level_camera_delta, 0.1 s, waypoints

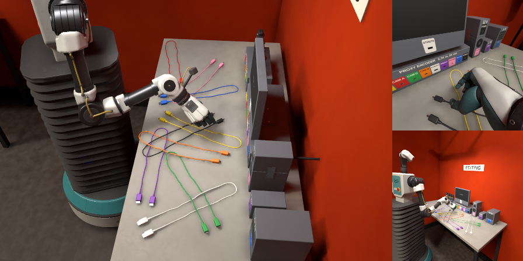R 55 1022 1016, 47 83 30, 55 -1 -84, 17, tips 15 24 124, 15 69 125, 6 44 75, -10 41 66, -21 39 60. Base. Camera 1089, 0 73 68, 100 0 0

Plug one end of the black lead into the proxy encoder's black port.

R500500500500499500499t500500500i501500500m500500500r500499500l500500500 B514528502
